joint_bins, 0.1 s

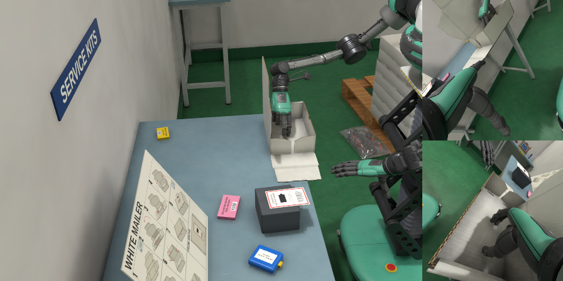R joints 39 16 -37 70 65 -76 -64, 501 -41 867, 1 0 -100, 3 100 0, 64, tips 14 8 124, 24 86 125, 6 86 125, -10 40 63, -21 39 57. L joints 90 96 -142 121 125 1 -68, 292 292 838, 13 -11 -99, -77 61 -17, 96, tips 17 31 114, 27 -143 97, 4 -154 101, -18 -145 97, -39 -123 85. Torso joints 351. Base. Camera 710 1475 1830, 4 -83 -55, -100 0 -7

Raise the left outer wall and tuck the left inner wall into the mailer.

128 128 128 128 128 128 128 130 128 128 128 128 128 128 128 128 128 128 129 128 128 128 128 114 117 131 126 121 146 141 255 128 128 128 128 128 128 128 128 128 128 128 128 128 128 128 128 128 128 128
